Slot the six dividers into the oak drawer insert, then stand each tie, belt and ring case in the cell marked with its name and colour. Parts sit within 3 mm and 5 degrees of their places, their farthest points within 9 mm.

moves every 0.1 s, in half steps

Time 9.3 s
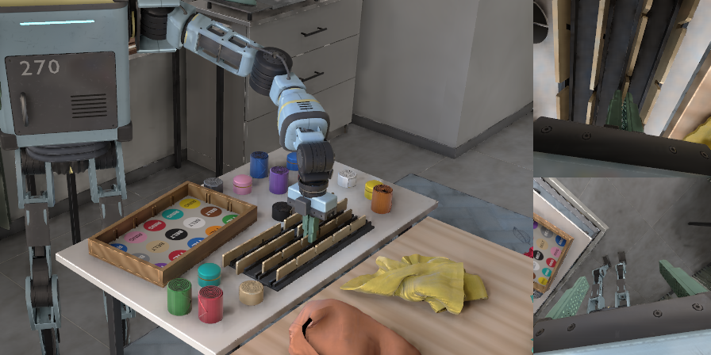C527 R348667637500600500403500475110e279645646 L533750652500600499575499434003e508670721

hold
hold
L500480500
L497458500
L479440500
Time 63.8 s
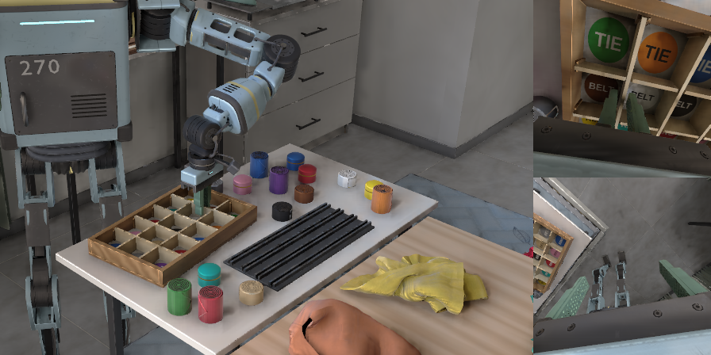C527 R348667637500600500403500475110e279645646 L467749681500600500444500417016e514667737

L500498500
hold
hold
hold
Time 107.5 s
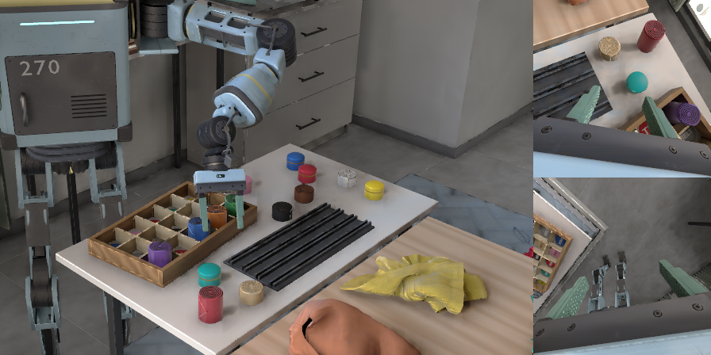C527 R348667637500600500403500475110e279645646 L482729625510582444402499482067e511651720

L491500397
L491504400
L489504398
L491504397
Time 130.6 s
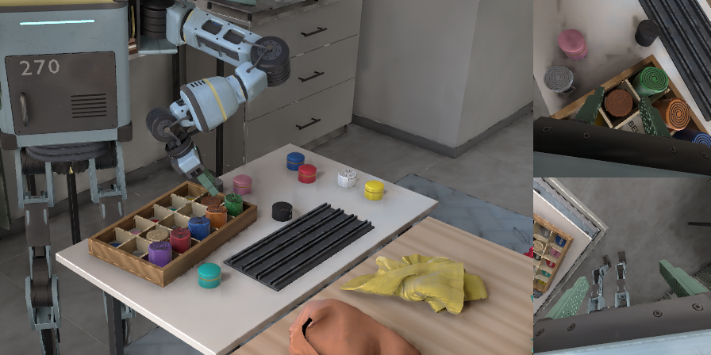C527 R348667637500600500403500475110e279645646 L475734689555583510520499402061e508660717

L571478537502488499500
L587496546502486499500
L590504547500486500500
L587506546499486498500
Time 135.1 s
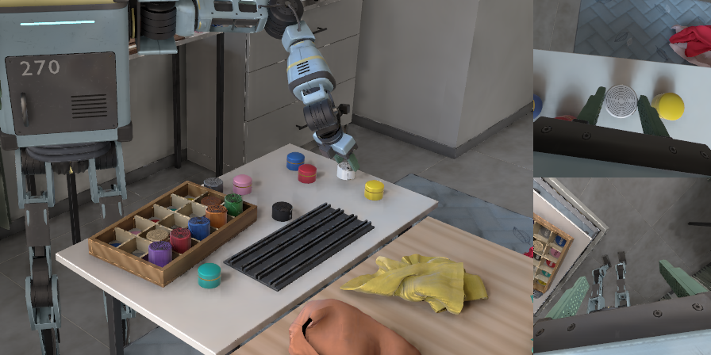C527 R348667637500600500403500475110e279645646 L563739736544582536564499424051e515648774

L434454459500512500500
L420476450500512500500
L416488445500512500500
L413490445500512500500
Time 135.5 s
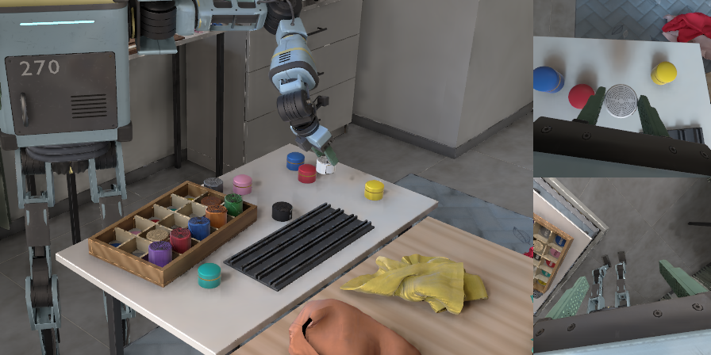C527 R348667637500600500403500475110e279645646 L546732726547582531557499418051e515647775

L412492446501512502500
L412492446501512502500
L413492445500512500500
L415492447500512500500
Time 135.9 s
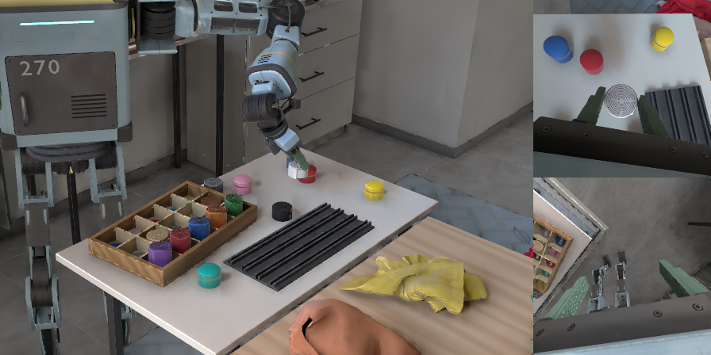C527 R348667637500600500403500475110e279645646 L527730714550582527549499413051e517650766

L415490447500512500500e505514432
L413490445500512500500
L413490445500512500500
L412492446501512502500
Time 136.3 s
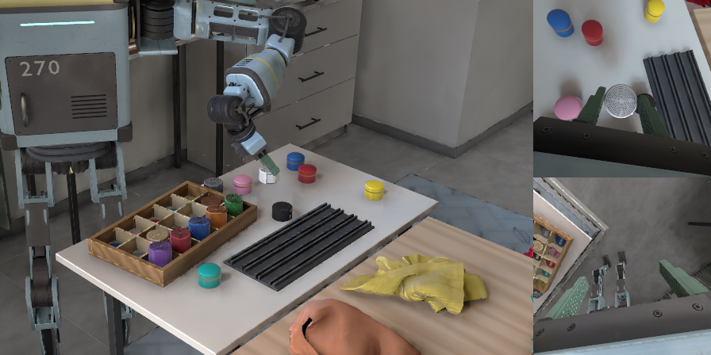C527 R348667637500600500403500475110e279645645 L508728702553582522540499408051e518653750

L412492446501512502500
L412490446500512500500
L415490447500512500500e473514404
L413492445500512500500e465502398
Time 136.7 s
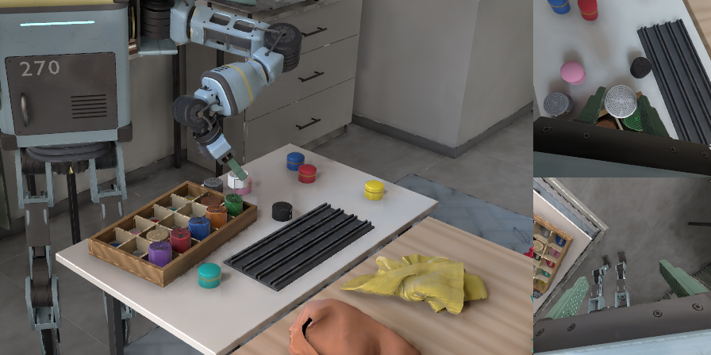C527 R348667637500600500403500475110e279645645 L488726690554582517531499405051e514658729

L413492445500512500500e457486392
L412496446501512502500e449472388
L417514450500512500500e442480399
L431530456498512501500e444506422
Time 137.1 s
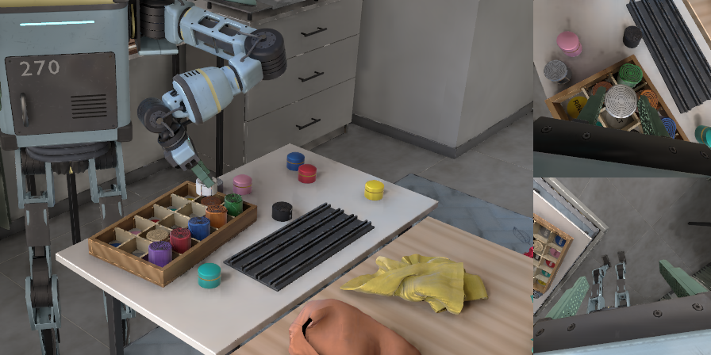C527 R348667637500600500403500475110e279645646 L469726678556582512522499403051e502654705

L459542474e464522457
L488544492
L502524499
L500510503500502500500
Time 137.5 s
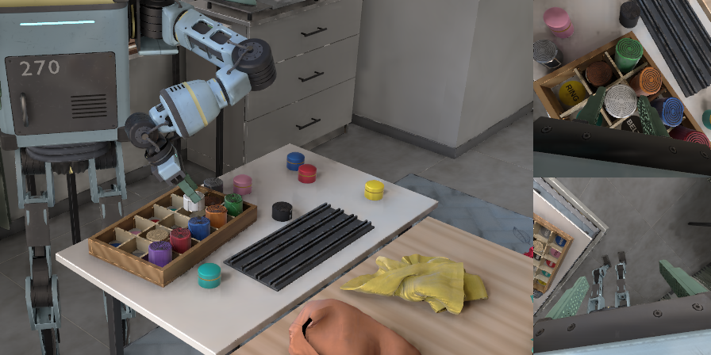C527 R348667637500600500403500475110e279645646 L464734675556582511520499402051e497658700

hold
hold
L500514500
L500530500
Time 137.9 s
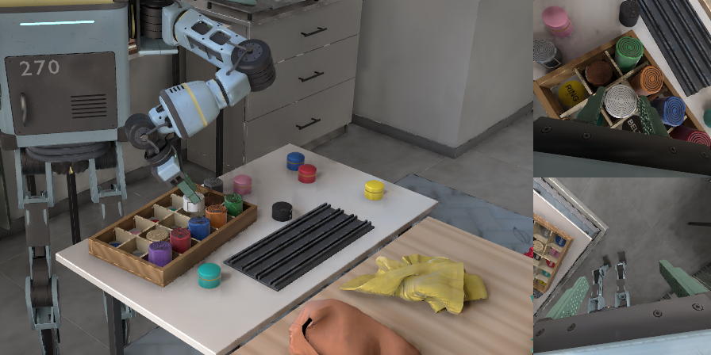C527 R348667637500600500403500475110e279645646 L464735675556582510519499402051e497659699

L501540502
L500540500
L500532500
L500520500
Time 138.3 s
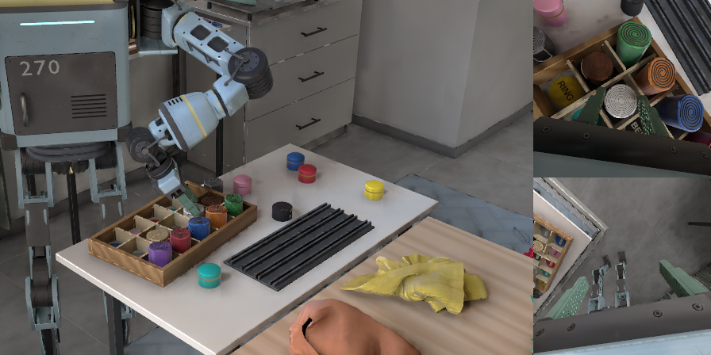C527 R348667637500600500403500475110e279645646 L464744675556582510519500402051e495664699

L500510500
L500504500500500500503
hold
hold
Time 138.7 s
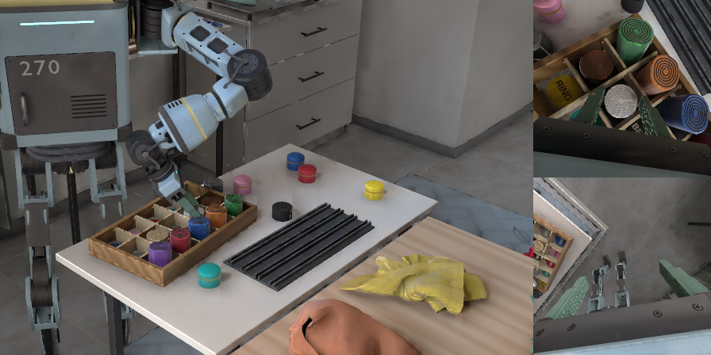C527 R348667637500600500403500475110e279645646 L464745675556582510519499402054e495664699

hold
hold
L500500500
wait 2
L500488500
L501472502
L510452502
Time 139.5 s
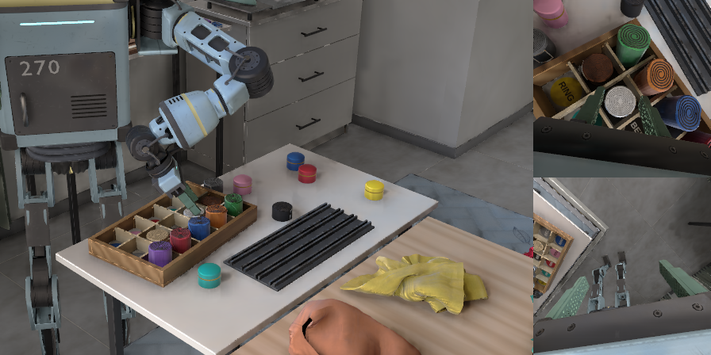C527 R348667637500600500403500475110e279645646 L464741675556582510519499402054e496663699

L524442506500500500514
L553454513e541458541
L581474520e551464562
L593490523e551474575
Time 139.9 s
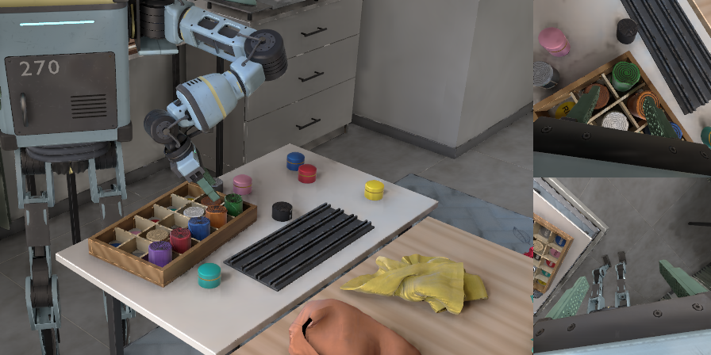C527 R348667637500600500403500475110e279645645 L477732678556582510519499402068e504655708

L595496524
L595498524
L595500524
L596504523
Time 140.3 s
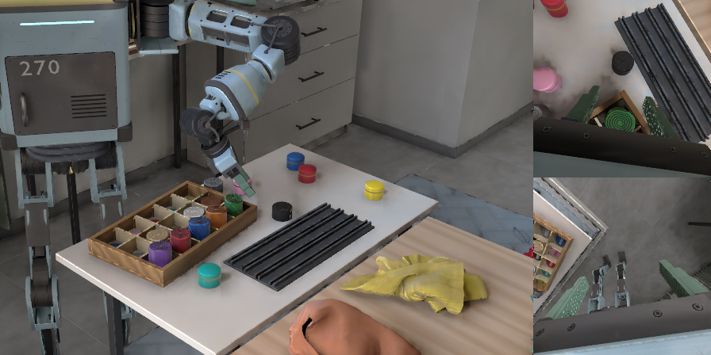C527 R348667637500600500403500475110e279645646 L499732684556582510519499402068e514651727

L593508523
L588520522
L579532519e508500540
L553540513e503502516
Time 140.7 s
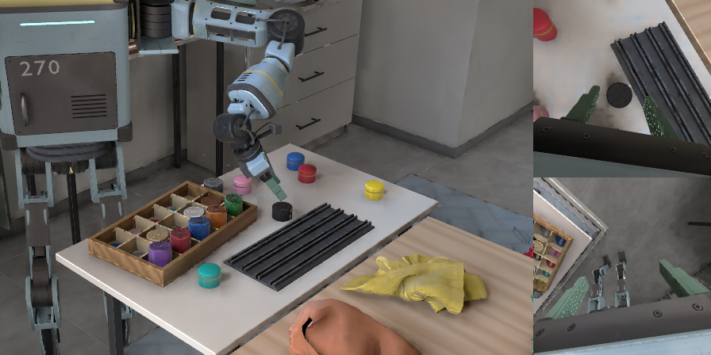C527 R348667637500600500403500475110e279645645 L517738688556582510519499402068e517651740

L524536506
L507522502
hold
hold
hold
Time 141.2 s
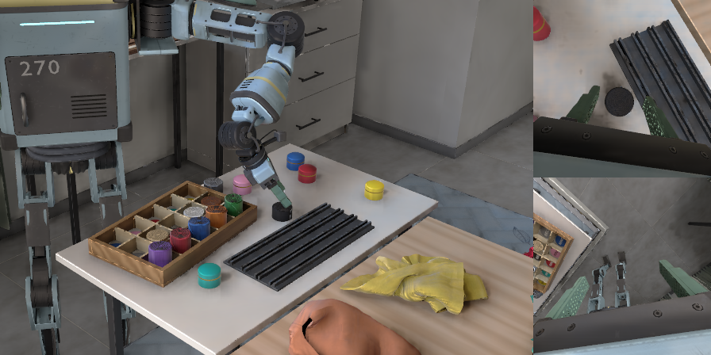C527 R348667637500600500403500475110e279645645 L519742689556582510519499402068e517652740

hold
L499516498
L499530498
L500528500
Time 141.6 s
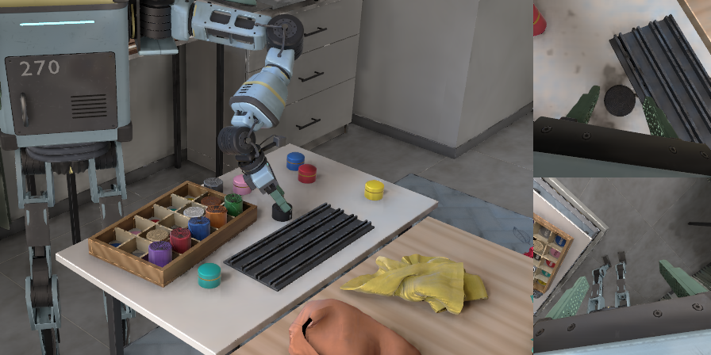C527 R348667637500600500403500475110e279645645 L519746688556582510519499402068e516654738

L500518500
L500510500
hold
hold
L500500500500500500481
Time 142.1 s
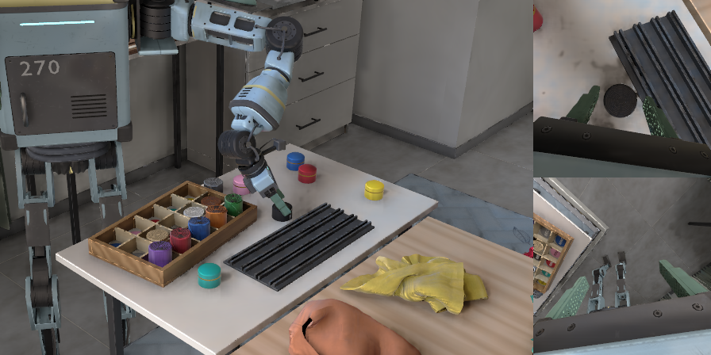C527 R348667637500600500403500475110e279645645 L519747688556582510519499402068e516655737

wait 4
L500500500500500500497
hold
hold
L498478501
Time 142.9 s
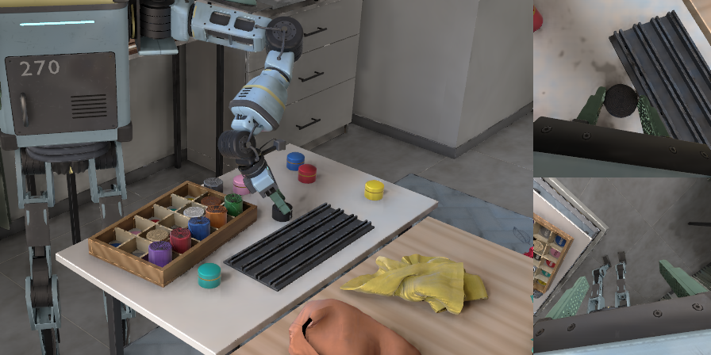C527 R348667637500600500403500475110e279645645 L519747688556582510519499402051e516655737

L496454498
L482430492
L466418485
L445428476
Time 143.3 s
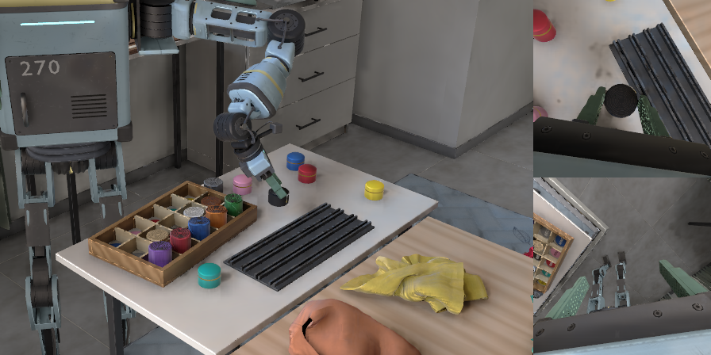C527 R348667637500600500403500475110e279645645 L515733687556582510519499402051e517651740

L427446467
L415464462
L411480461
L408490460e469502411
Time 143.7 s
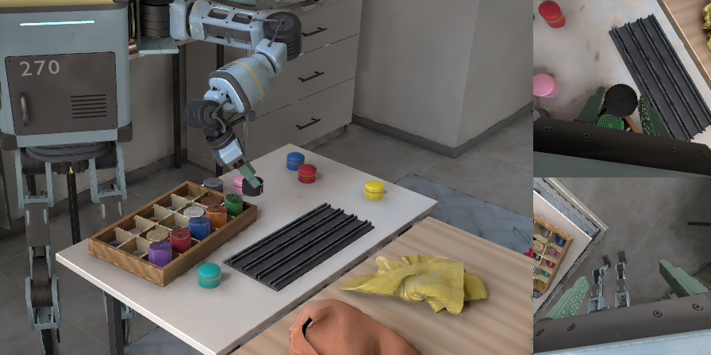C527 R348667637500600500403500475110e279645645 L497725679556582510519499402051e514650727

L408496460e460502408
L408498460
L405500460
L405502460e441510416
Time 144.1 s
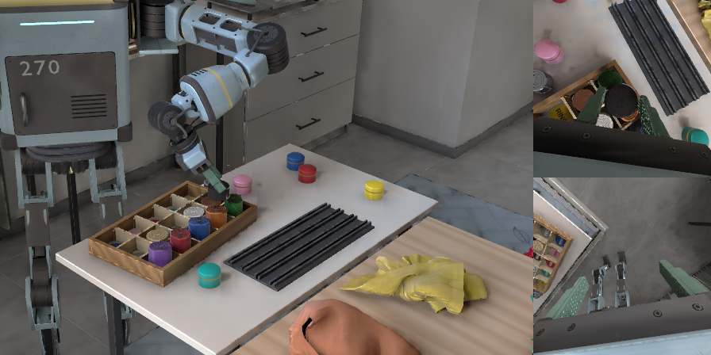C527 R348667637500600500403500475110e279645645 L476724670556582510519499402051e504651707

L407508459e431496414
L412520462e428502422
L422534467e434522438
L449542478e453530461
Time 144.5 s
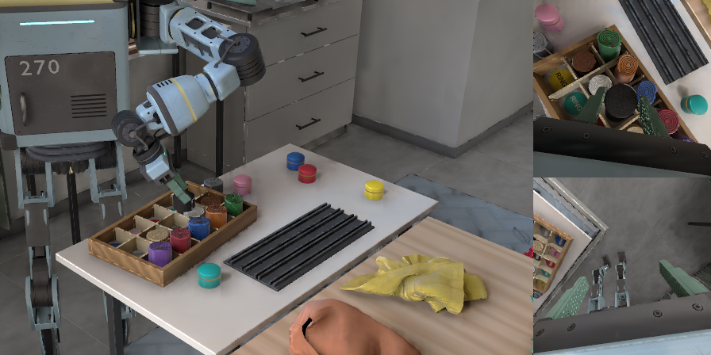C527 R348667637500600500403500475110e279645646 L457728662556582510519500402051e489653690

L478540490
L496524498
L500508500
hold
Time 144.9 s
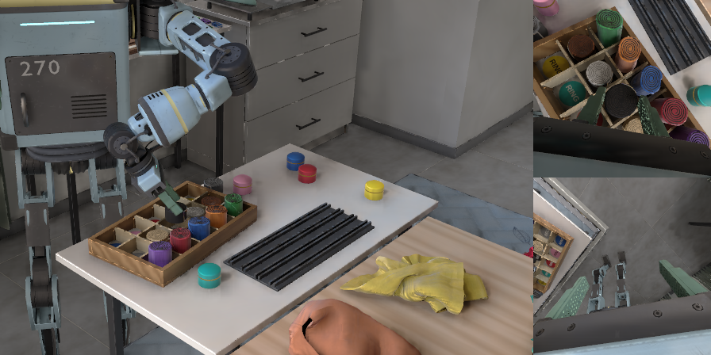C527 R348667637500600500403500475110e279645645 L454734661556582510519499402051e486657688

hold
L500516500
L501530502
L501538502
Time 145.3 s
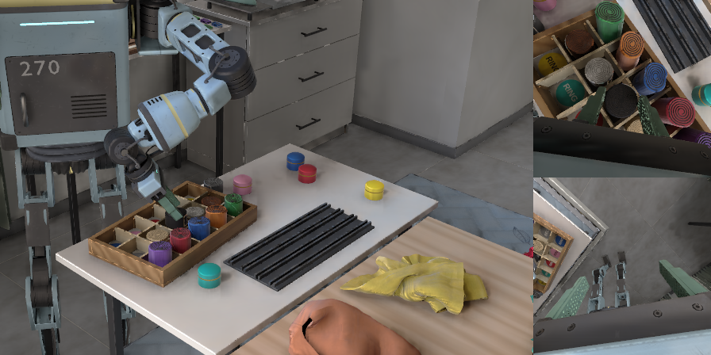C527 R348667637500600500403500475110e279645645 L454738661556582510519499402051e485659688

L500538500
L498532501
L500520500
L500512500
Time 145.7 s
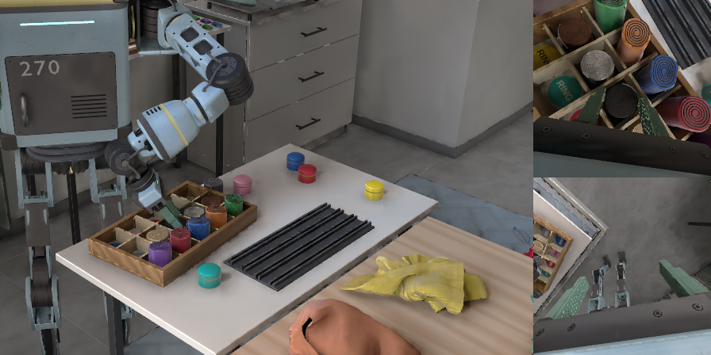C527 R348667637500600500403500475110e279645645 L454745661556582510519500402051e484663688

L500506500500500500503
hold
hold
hold
L500486500
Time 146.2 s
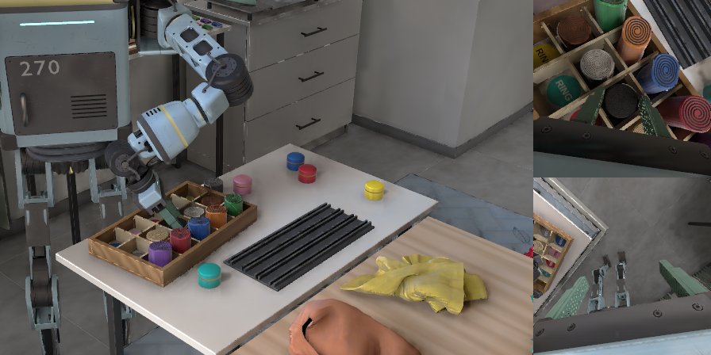C527 R348667637500600500403500475110e279645645 L454745661556582510519500402054e483664688

L501472502500498500500
L502454511500486500500
L506442529500474500514e523470512
L517444551500468500500e533458520
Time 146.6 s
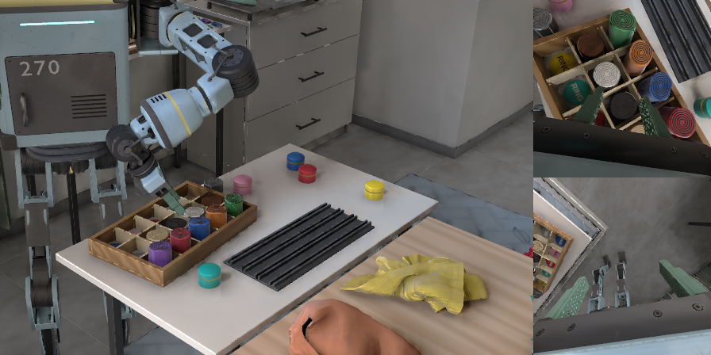C527 R348667637500600500403500475110e279645645 L455734665554583517531499405063e487659689

L523456573500464500500e540458529
L526474583500462500500e545476540
L529486589502462499500e549492551
L527494590502462499500e552500558
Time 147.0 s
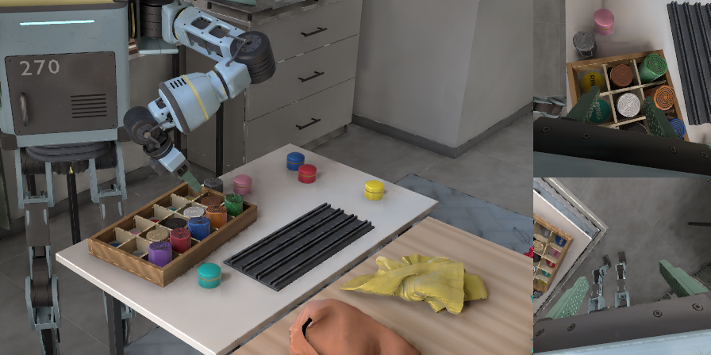C527 R348667637500600500403500475110e279645646 L461729684547582531557499418068e497653698

L527498590501462502500e549504563
L527500590501462502500e550504570
L527502590502462499500e545502574
L527510590502462499500e542504580
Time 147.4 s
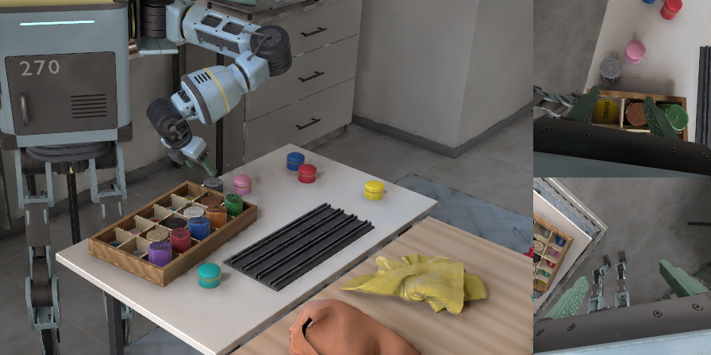C527 R348667637500600500403500475110e279645646 L467729704536582544578499437068e507654714

L525518584500462500500
L521536577501462502500
L518548567501464502500
L511548541500472500500
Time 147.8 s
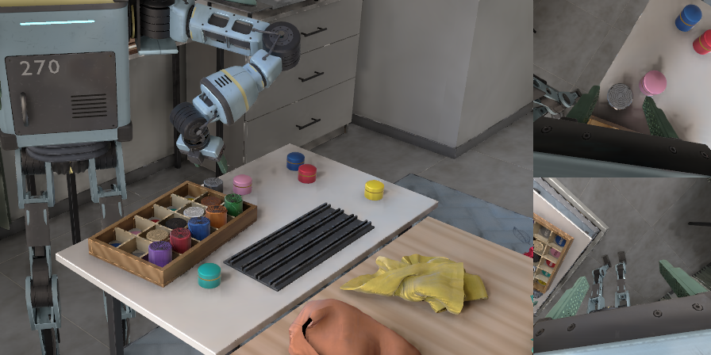C527 R348667637500600500403500475110e279645646 L471738719522583552592500461068e514656731

L503540516500482500500
L500524503500490500500
hold
hold
hold
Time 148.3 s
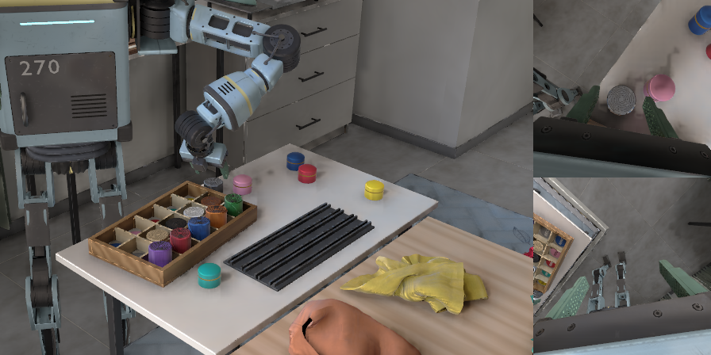C527 R348667637500600500403500475110e279645646 L472742720518583553595500467068e514658732

L504508502
L507518505
L505518503
L501514502
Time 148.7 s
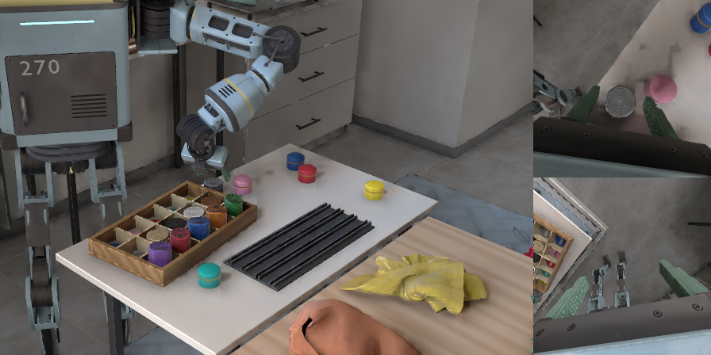C527 R348667637500600500403500475110e279645646 L473745721518582553595500467068e514659733

L500514500
L500514500
L500510500
hold
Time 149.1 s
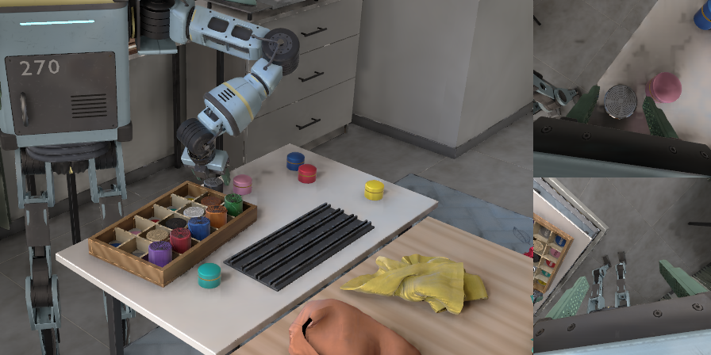C527 R348667637500600500403500475110e279645646 L473747721518583553595500467068e514661732

hold
L500500500500500500481
hold
hold
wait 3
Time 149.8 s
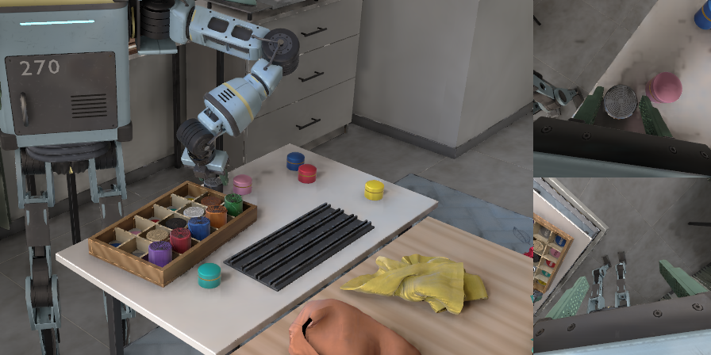C527 R348667637500600500403500475110e279645646 L473748721518583553595500467052e514661732

hold
hold
L500500500500500500496
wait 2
L500478500
L499456496499502498500
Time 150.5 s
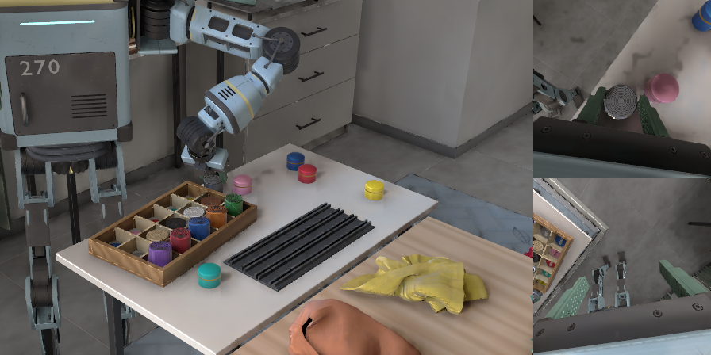C527 R348667637500600500403500475110e279645646 L473744721519583553594500467051e514660732

L494436484500506500500
L487432469502514499500
L476452441502522499500
L465478419502528499500
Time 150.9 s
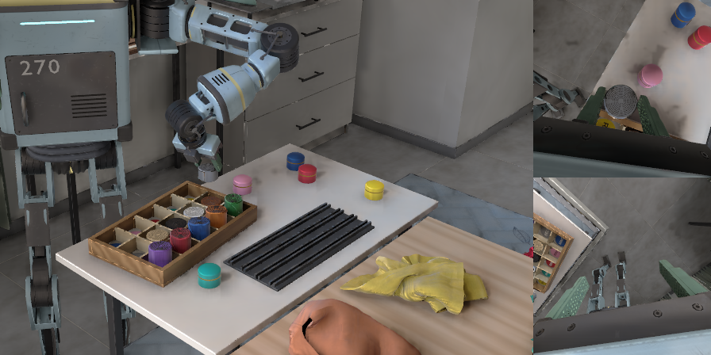C527 R348667637500600500403500475110e279645646 L469733711526582550589499455051e513656727

L462492409500530500500
L462496406500530500500
L460496408500530500500e446498409
L460496408498532501500e442494418
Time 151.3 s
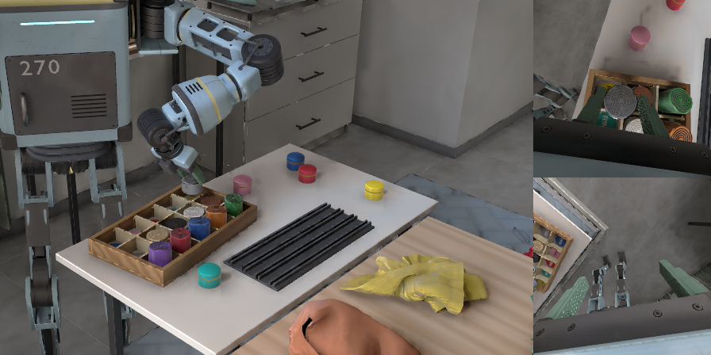C527 R348667637500600500403500475110e279645646 L460731691537582543577500436051e502657706

L460498408498532501500e442496426
L460498408500530500500e439496431
L460496408500530500500e430480431
L462494406497530500500e431474438
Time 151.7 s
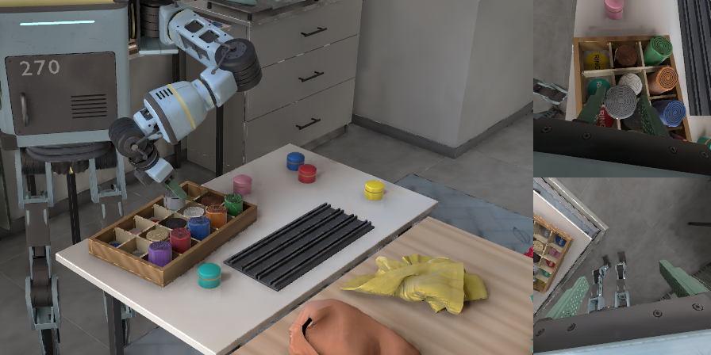C527 R348667637500600500403500475110e279645646 L451731670546582534559500420051e488655690

L462496406497532500500e432486448
L460498408500532500500e433498455
L459496406500530500500e431498459
L459498409500530500500e430500465
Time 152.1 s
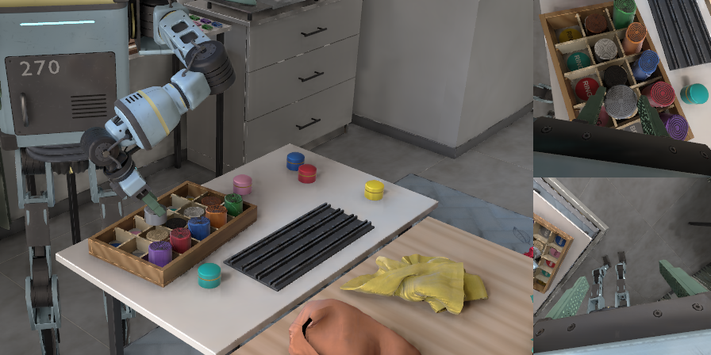C527 R348667637500600500403500475110e279645645 L442730650553582522539500408051e473653679

L460500408498532501500e429502469
L461506412498530501500e431504475
L472518437497522500500
L486526465497514500500
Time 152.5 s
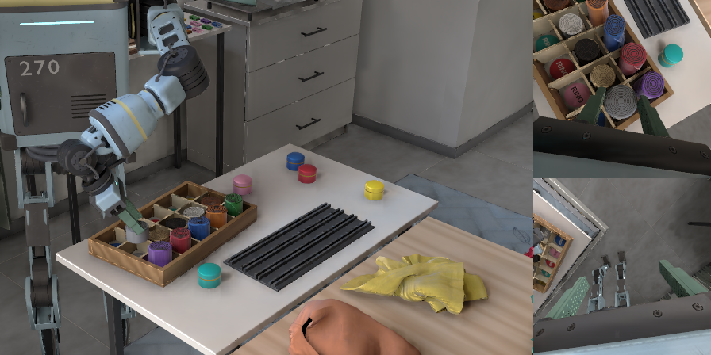C527 R348667637500600500403500475110e279645646 L435732633556582511521499402051e458655674

L495518485500508500500
hold
hold
hold
L501516502
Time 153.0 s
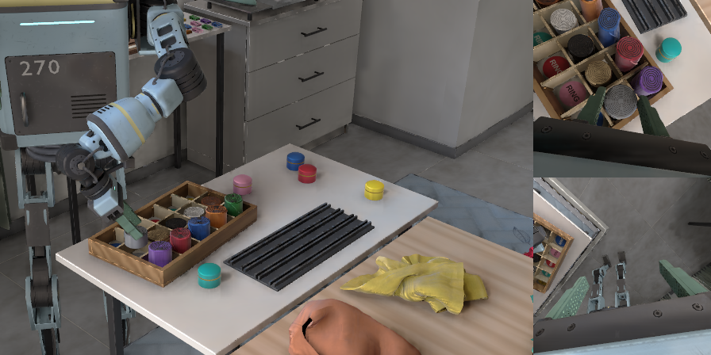C527 R348667637500600500403500475110e279645646 L434734632556582510518500402051e456656673

L504532502
L503540503
L500540500
L500530500
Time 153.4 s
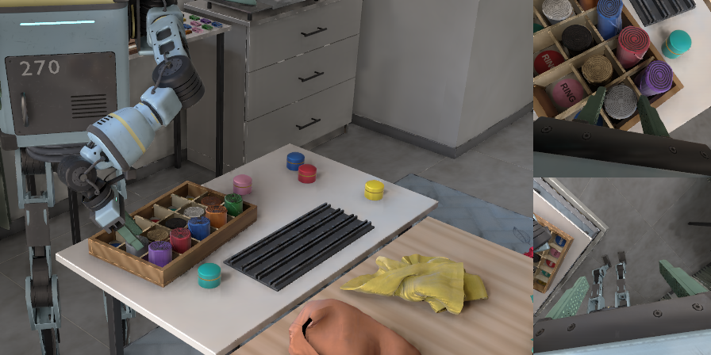C527 R348667637500600500403500475110e279645646 L435742633556582510519500402051e455662674

L500520500
L500510500
L500506500500500500510
L500502500500500500503
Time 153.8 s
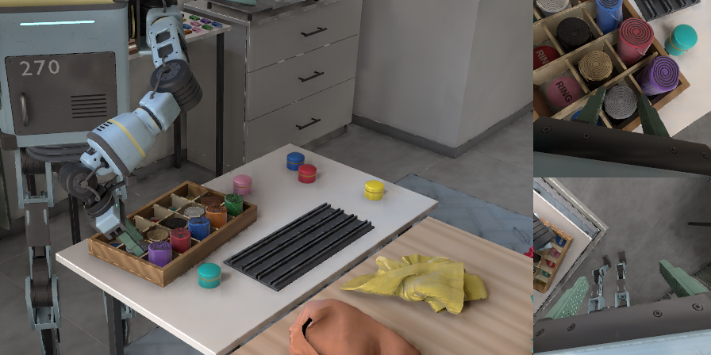C527 R348667637500600500403500475110e279645646 L435745633556582510519500402056e454663674

L498502501
hold
hold
hold
hold
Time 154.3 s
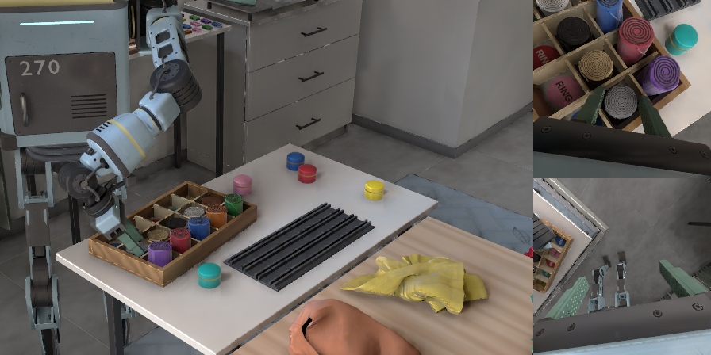C527 R348667637500600500403500475110e279645646 L435745633556582511519500402054e454664674

L500488500
L502472499
L507454496498506501500
L518444493500514500513e530454501
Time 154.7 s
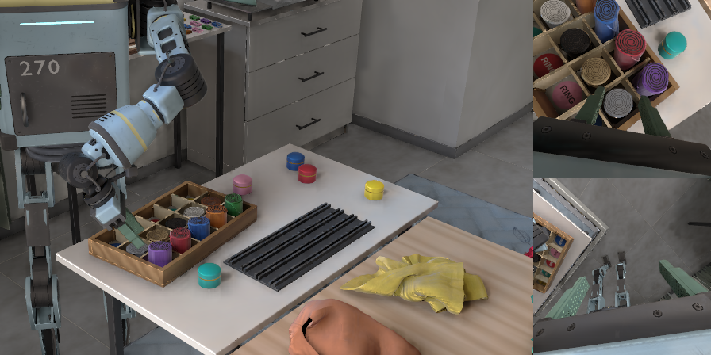C527 R348667637500600500403500475110e279645646 L436737632556583508515499401054e456660674

L540456482500524500500e536454506
L559474473500532500500
L569488470500534500500
L570498469500534500500
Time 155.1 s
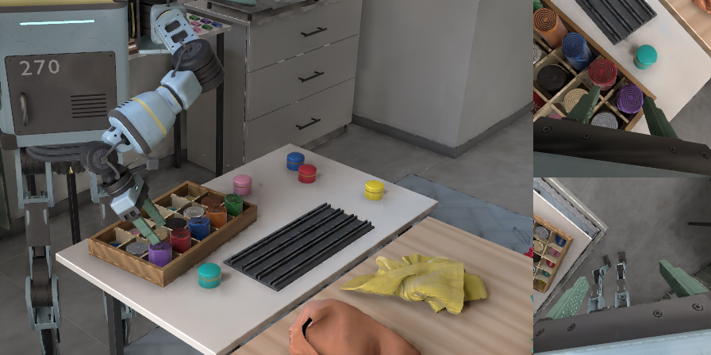C527 R348667637500600500403500475110e279645646 L449732626556582494492499400067e466652676

L570500469500534500500
L570500469500534500500
L570502469500534500500
L568506468500534500500
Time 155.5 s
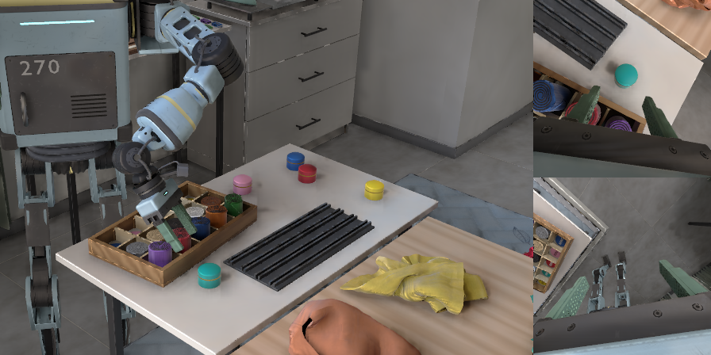C527 R348667637500600500403500475110e279645646 L464733619553582480466499406067e477649681

L568512468499534498500e538492523
L562520471499534498500
L543526479500528500500
L521526490500518500500
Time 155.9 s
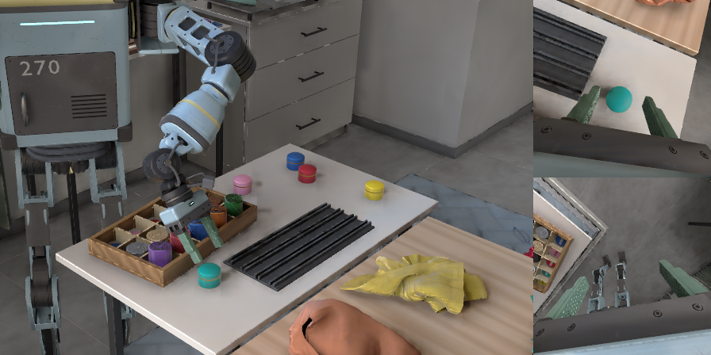C527 R348667637500600500403500475110e279645646 L476737614548582468446499416067e484650686

L506516498
L502506499498502501500
hold
L500500500500500500500
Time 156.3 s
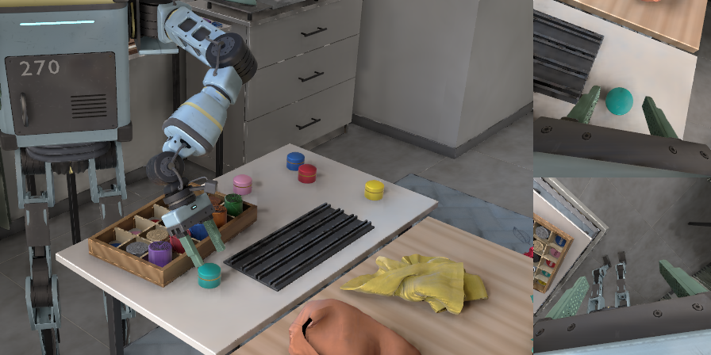C527 R348667637500600500403500475110e279645646 L476739614547582467444499417067e484651686

L500504500
L499524498e498528501
L500546500e493546501
L503542500e492536499
